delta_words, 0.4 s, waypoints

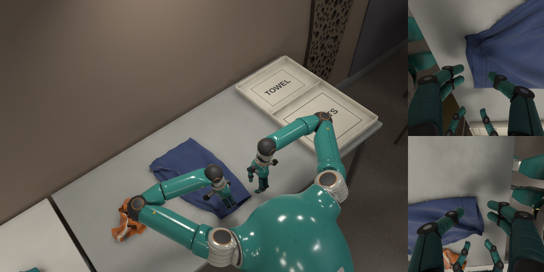R 115 1470 927, -17 98 -10, 48 -1 -88, 41, tips 0 -30 145, 12 28 147, -12 28 147. L -9 1475 862, 18 98 10, -48 1 88, 42, tips 0 30 146, 12 -29 147, -12 -29 147. Base. Camera 2367, -6 77 63, 100 7 0

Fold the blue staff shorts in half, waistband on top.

R right 0 tipaway 0 open 1t500500500i500500500m500500500 L right 0 tipaway 0t500500500i500500500m500500500 B498489568
